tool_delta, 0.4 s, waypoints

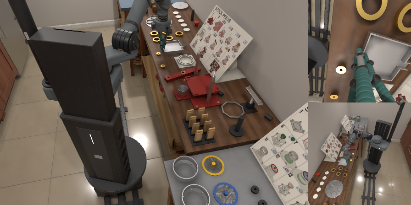R 46 830 1322, 0 100 0, 33 0 95, 8. Base. Camera 1648, -1 72 69, 100 1 0

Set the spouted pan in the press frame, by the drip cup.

R500500361500500500492 B500500500
